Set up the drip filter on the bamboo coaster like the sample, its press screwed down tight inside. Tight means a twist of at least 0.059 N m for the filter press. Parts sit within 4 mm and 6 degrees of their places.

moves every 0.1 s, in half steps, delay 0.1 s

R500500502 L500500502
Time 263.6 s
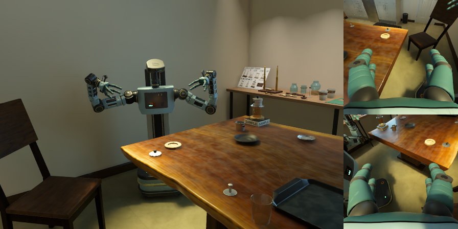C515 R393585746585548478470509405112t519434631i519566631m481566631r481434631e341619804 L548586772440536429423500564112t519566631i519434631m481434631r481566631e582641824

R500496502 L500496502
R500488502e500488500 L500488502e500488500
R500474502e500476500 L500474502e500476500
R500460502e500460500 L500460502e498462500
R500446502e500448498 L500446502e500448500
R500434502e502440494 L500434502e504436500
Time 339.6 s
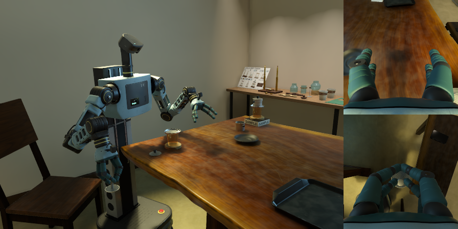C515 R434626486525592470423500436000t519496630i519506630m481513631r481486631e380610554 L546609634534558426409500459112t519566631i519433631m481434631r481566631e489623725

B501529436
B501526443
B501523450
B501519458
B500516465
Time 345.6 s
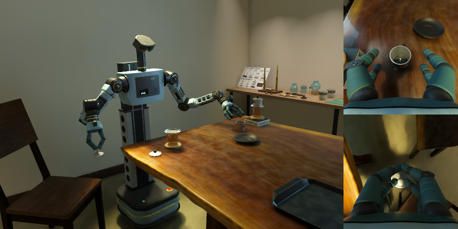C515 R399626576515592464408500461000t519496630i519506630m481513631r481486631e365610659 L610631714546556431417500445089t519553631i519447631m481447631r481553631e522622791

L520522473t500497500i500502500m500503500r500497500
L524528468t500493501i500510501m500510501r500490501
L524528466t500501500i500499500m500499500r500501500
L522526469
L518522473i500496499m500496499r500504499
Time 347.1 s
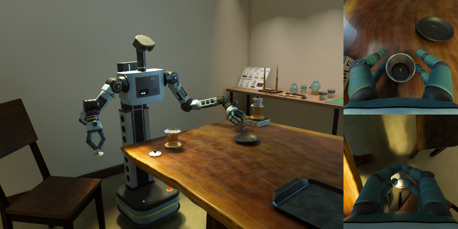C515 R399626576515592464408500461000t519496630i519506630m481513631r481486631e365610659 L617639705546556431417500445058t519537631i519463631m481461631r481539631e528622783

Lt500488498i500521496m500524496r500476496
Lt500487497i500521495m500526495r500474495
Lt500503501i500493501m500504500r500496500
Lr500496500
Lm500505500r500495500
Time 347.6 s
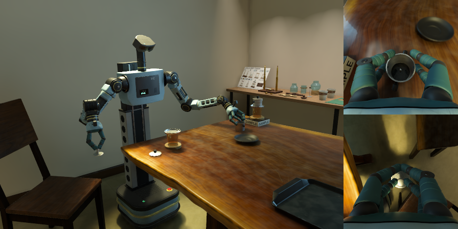C515 R399626576515592464408500461000t519496630i519506630m481513631r481486631e365610659 L617639705546556431417500445035t519529630i519477629m481462631r481538631e528622783

Lt500503500r500493500
Lm500507499r500492499
Lm500508499
Lm500509499r500491499
L498496500r500490499
L496486500500502498500m500510499e500502496
L486472495500506498500m500511499r500489499e502500498
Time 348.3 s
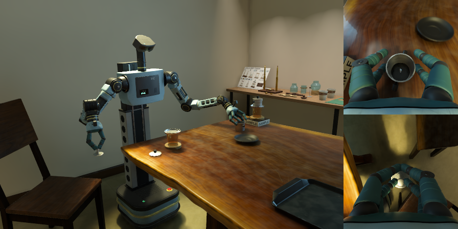C515 R399626576515592464408500461000t519496630i519506630m481513631r481486631e365610659 L617639705546556431417500445051t519534631i519467631m481462631r481538631e528622783

L471456486500510500500r500488499
L448446475500516500500m500512499r500487499
L422442461500520500500m500513499
L403444450500524500500r500486498e492504503
L392446441500526500500m500514498e490506497
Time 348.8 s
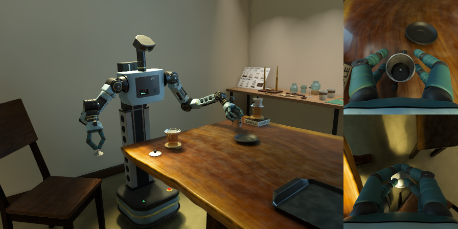C515 R399626576515592464408500461000t519496630i519506630m481513631r481486631e365610659 L608629700540556427412501452051t519534631i519466631m481462631r481538631e528622784

L386452438498526500500m500515498r500485498e490506493
L382456436498528500500m500516498r500484498e492506493
L380460438498528502500e495506490
L380462438500528502500m500517498r500483498e499506484
L380464436500528502500m500518497r500483497e501506478
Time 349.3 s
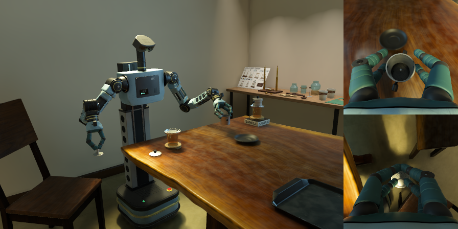C515 R399626576515592464408500461000t519496630i519506630m481513631r481486631e365610659 L584620687526556421405501469051t519534631i519466631m481462631r481537631e526623784

L378466436500528500500r500482497e504506472
L378466436498528500500m500519497r500481497e506504466
L378466436498528500500m500520497e507506460
L378468436498528502500r500480497e507504452
L378470436500526502500m500521497e508504444
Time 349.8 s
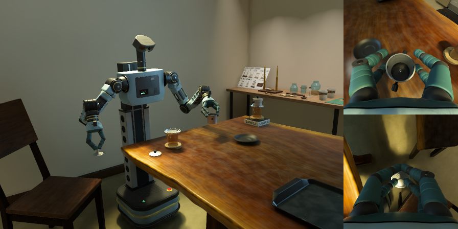C515 R399626576515592464408500461000t519496630i519506630m481513631r481486631e365610659 L560614674512556418401501486051t519534631i519466631m481463631r481537631e527624778

L378470436500528502500r500479496e506504438
L378472436500528500500m500522496e504502432
L378474436498528500500m500523496r500478496e499502430
L378474434498528500500r500477496e497500424
L378476434498526502500m500524496e491498421
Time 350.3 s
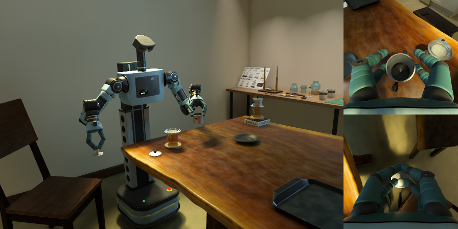C515 R399626576515592464408500461000t519496630i519506630m481513631r481486631e365610659 L535608660496556417400501505051t519534631i519466631m481463631r481537631e528625766

L378478434500526502500r500476495e487496417
L376484436500528502500m500525495e481494419
L376490436500528500500r500475495e477494420
L384496440498526500500m500526495e473494430
L395506445498524500500r500474495e472494442
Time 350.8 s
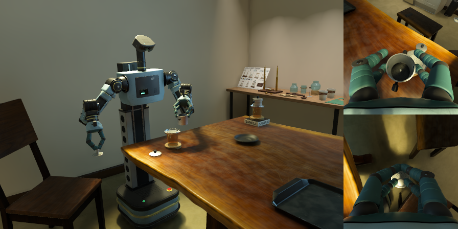C515 R399626576515592464408500461000t519496630i519506630m481513631r481486631e365610659 L510605646481557420403500523051t519534631i519466631m481463631r481537631e525624750

L419514459498520500500m500527494r500473494
L446520472
L469520488498508502500m500528494r500472494
hold
Lm500529493r500471493
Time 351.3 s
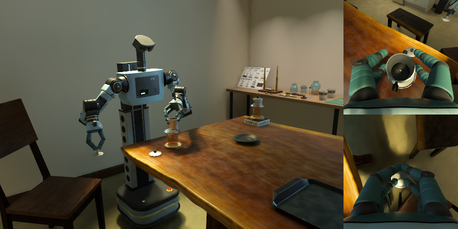C515 R399626576515592464408500461000t519496630i519506630m481513631r481486631e365610659 L496609639473556422406500533051t519534631i519466631m481463631r481537631e521624742

L500500502500502500500
Lm500530493r500470493
hold
Lr500469492
L500500502m500531492
L498504502r500468492
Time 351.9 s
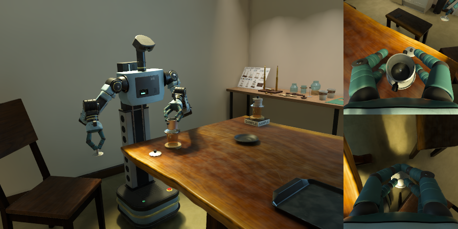C515 R399626576515592464408500461000t519496630i519506630m481513631r481486631e365610659 L496609639472556422406500534051t519534631i519466631m481463631r481537631e521624743

L498512502m500532492
L498516504r500467491
L500518504m500533491
L500516504r500466491
L500514502m500534491r500466490
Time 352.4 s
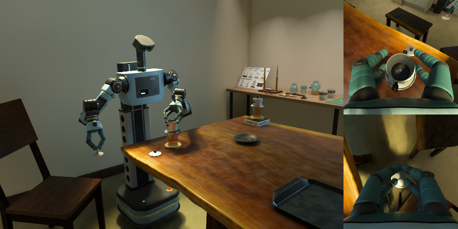C515 R399626576515592464408500461000t519496630i519506630m481513631r481486631e365610659 L496612639472556422406500534051t519534631i519466631m481463631r481537631e520624744

L500512502r500465490
L500512502m500535490
Lr500464490
L500506504r500464489
Lm500536489r500463489
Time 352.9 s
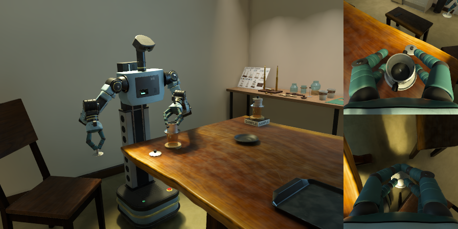C515 R399626576515592464408500461000t519496630i519506630m481513631r481486631e365610659 L496614638472556422406500534051t519534631i519466631m481463631r481537631e520625745

hold
Lm500537489
Lr500462488
Lm500538488
Lr500461488
Lr500461487
Lm500539488
Lm500539487r500460487
L502498504m500540487
hold
Lr500459487
hold
Lm500541486r500459486
hold
Lt500512500i500487500m500531493r500469493
Lm500529493r500470493
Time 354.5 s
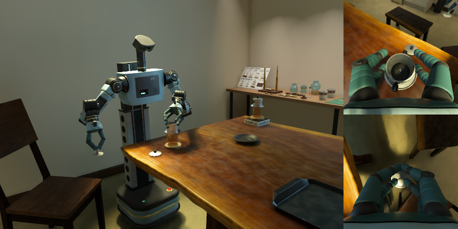C515 R399626576515592464408500461000t519496630i519506630m481513631r481486631e365610659 L496615639472556422406500534051t519534631i519466631m481463631r481537631e520625746

Lm500528494r500472494
Lm500526495r500473495
Lm500525496r500475496
Lm500523496r500476496
Lm500521497r500478496
Lm500520497r500480497
Lm500518497r500481497
Lm500517498r500483498
Lm500515498r500485498
Lm500513499r500486498
Lm500512499r500488498
Lm500510499r500489499
Lm500509499r500491499
Lm500507499r500493499
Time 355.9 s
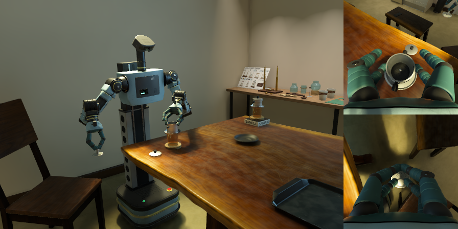C515 R399626576515592464408500461000t519496630i519506630m481513631r481486631e365610659 L496615639472556422406500534076t519546631i519454631m481461631r481538631e520625746

Lm500506499r500494499
Lm500504500r500496500
Lm500503500r500497500
Lm500502500r500499500
Lm500501500r500500499
Lm500499500r500501500
Lm500497500r500502500
Lm500496500r500503500
Lm500495500r500505500
Lm500495500r500505500
L503494510t500504500i500496500m500492500r500508500
L507484522e499502508
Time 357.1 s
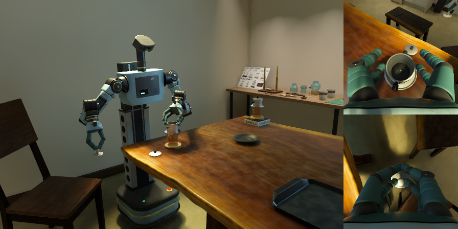C515 R399626576515592464408500461000t519496630i519506630m481513631r481486631e365610659 L496615639472556422406500534076t519546631i519454631m481456632r481544631e520625746

L513472539t500506500i500494500m500492500r500508500e505502516
L518460555e513502523
L522460560t500503500e519500523
L517466551
L514476535
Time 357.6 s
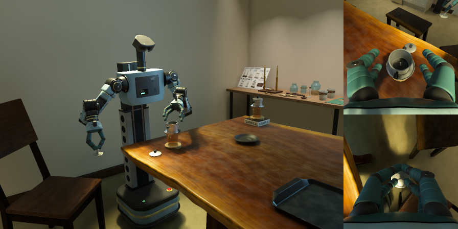C515 R399626576515592464408500461000t519496630i519506630m481513631r481486631e365610659 L498609646472556422406500534088t519552631i519448631m481447632r481553631e522625749

L507486520
L503492510
hold
hold
hold
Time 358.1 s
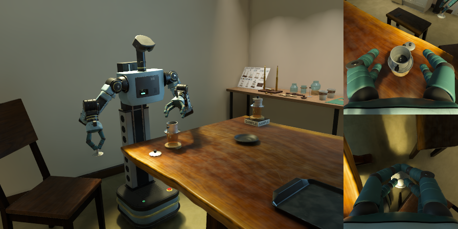C515 R399626576515592464408500461000t519496630i519506630m481513631r481486631e365610659 L500606650472556422406500534089t519553631i519448631m481447632r481553631e524625751

R515494513500494500500 L505506516492500503500t500503500i500496500m500497500r500503500
R534488524500488500500e490490499 L512516531482500507500
R563478542500478500500e484484497 L515538543473502510500t500503500
R587470556500472500500 L517558545465502512500
R602464565500466500500 L515574543461502513500
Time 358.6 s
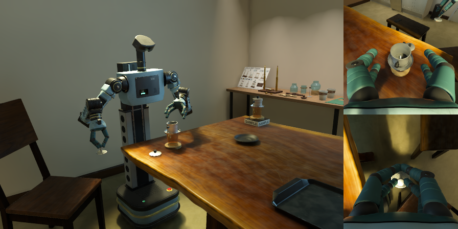C515 R405625580518592465411500454000t519496630i519506630m481513631r481486631e364609659 L501610655469547417406500535095t519556631i519444631m481444632r481555631e522627760

R612460569500462500500e494472476 L514582537459502515500e467494634
R616458572500460498500e496466468 L512584533461500515500
R616458572500458498500e503464460 L510582525463500516500
R615458574502458498500e505454452 L507566511467498512500
R615458574502460498500e516454445 L504550494475498508500
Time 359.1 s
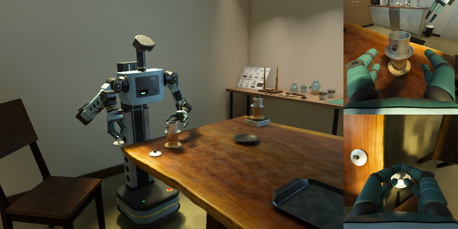C515 R428617593526592471426499433000t519496630i519506630m481513631r481486631e363604654 L503625661464520409407500537096t519556631i519444631m481444632r481556631e517626785

R615456574502460498500e534464442 L503528490484498505500
R615456574500460498500e548470441
R616456572500458498500e562476440
R617456574500458498500e572476441
R617458574502458498500e584478443
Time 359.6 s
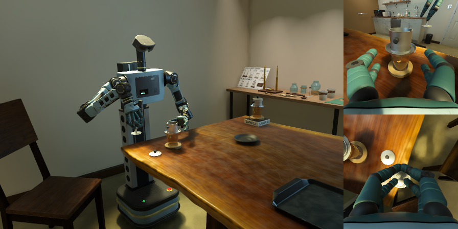C515 R451609608532592479447499415000t519496630i519506630m481513631r481486631e370596642 L503630659464510407407500536096t519556631i519444631m481444632r481556631e517626787

R617460574502460498500e590474448
R619462574500460498500e595472452
R619464574500460498500e601472459
R619466574500458498500e605470465
R619468574500458498500e610470473
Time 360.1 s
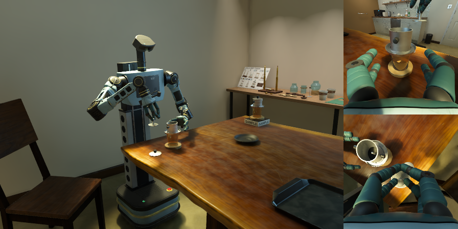C515 R475602623536592489473500404000t519496630i519506630m481513631r481486631e388591632 L504630659464510407407500536096t519556631i519444631m481444632r481556631e517626787

R621474574500458498500e613474483
R619482574500460498500
R610494569500464498500
R596506560500468498500
R569516545498474496500
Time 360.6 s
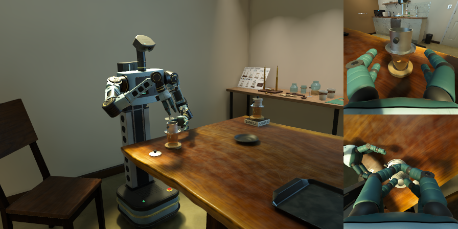C515 R499598637538593500500500400000t519496630i519506630m481513631r481486631e411586629 L504630659464510407407500536096t519556631i519444631m481444632r481556631e517626787

R542520527498482496500
R519516515
R506510506500496498500
hold
hold
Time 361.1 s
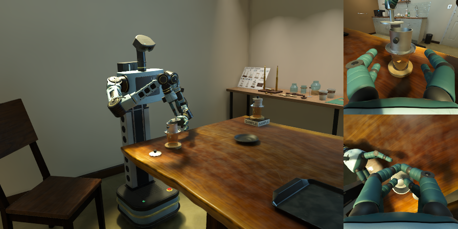C515 R506602642539592504510500400000t519496630i519506630m481513631r481486631e418587630 L504630659464510407407500536096t519556631i519444631m481444632r481556631e517626787

hold
hold
hold
hold
R498498500 L496500500
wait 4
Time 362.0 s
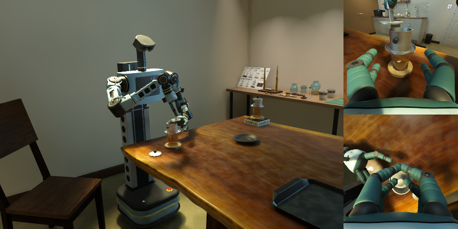C515 R506602642539592504510500401000t519496630i519506630m481513631r481486631e418587630 L503630659464510407407500536096t519556631i519444631m481444632r481556631e517626787

L493500484t500496500i500504500m500503500r500496500
L486504465
L478506444t500499500i500501500m500501500r500499500
L472508434t500495501i500507501m500507501r500493501
L470506432t500499500i500501500m500502500r500499500
L474506436t500494501i500508501m500507501r500492501
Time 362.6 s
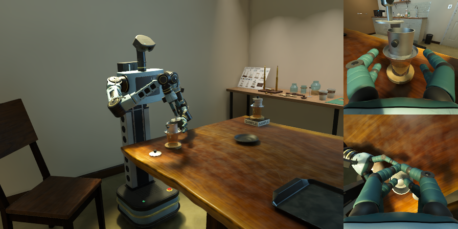C515 R506602642539592504510500400000t519496630i519506630m481513631r481486631e418587630 L501631652464510407407500536089t519553631i519447632m481447632r481552632e516628779

L477504446t500490500i500515500m500514500r500485500
L481504459t500502499i500498499m500498499r500502499
L488502473t500505499
Lr500510499
hold
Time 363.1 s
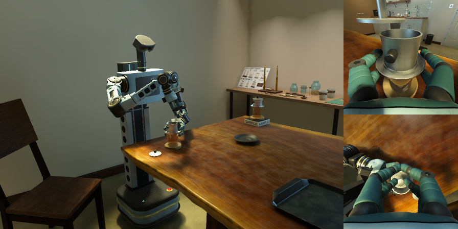C515 R506602641539592504510500400000t519496630i519506630m481513631r481486631e418587630 L496632641464510407407500536080t519549631i519453632m481452632r481547632e513630768

Lr500502500
hold
Lt500494500i500506500m500506500r500494500
Lt500488500i500512500m500512500r500488500
Lt500488500i500512500
Lt500489500i500512500m500511500r500489500
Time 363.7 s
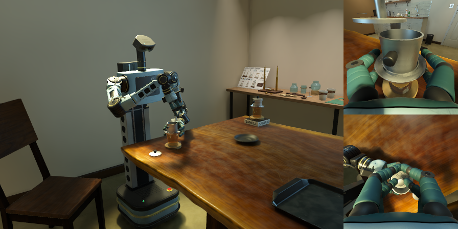C515 R506602641539592504510500401000t519496630i519506630m481513631r481486631e418587630 L496632640464510407407500536077t519546631i519453631m481453631r481547631e513630768

Lt500498500i500504500m500504500r500496500
Lt500495500i500510500m500512500r500489500
Lt500489499i500519498m500522498r500479498
Lt500485498i500523496m500527496r500474496
hold
hold
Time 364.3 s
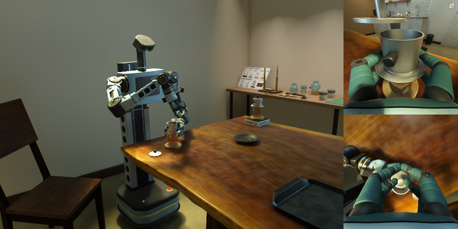C515 R506602641539592504510500401000t519496630i519506630m481513631r481486631e418587630 L496632640464510407407500536057t519537631i519464631m481459631r481540631e513630768

hold
R488500501
R478502501
R468504498
R468504498
R474506498
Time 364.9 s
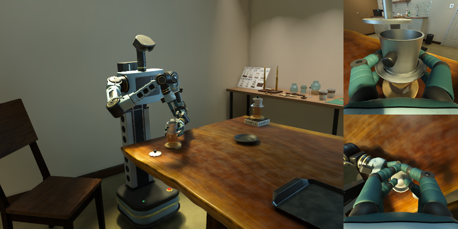C515 R504602641539592504510500400000t519496630i519506630m481513631r481486631e416588630 L496632640464510407407500536056t519536631i519464631m481459631r481540631e513630768

R482506501
R490510501
R494514502
R498518502
R498520502
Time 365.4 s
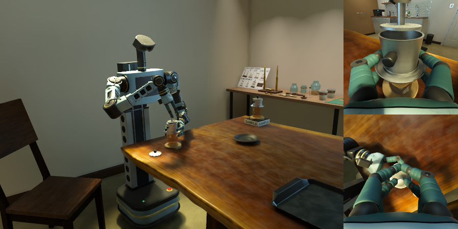C515 R500604641539592504510500400000t519496630i519506630m481513631r481486631e412589630 L496632640464510407407500536056t519536631i519464631m481459631r481540631e513630768

R500524502
R500526502
R500530502
R498532502
R498528502
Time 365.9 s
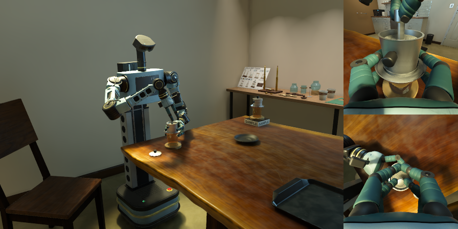C515 R500609641539592504510500401000t519496630i519506630m481513631r481486631e410591630 L496632640464510407407500536056t519536631i519464631m481459631r481540631e513630768

R498524502
R500518502
R500514502
R500510502
hold
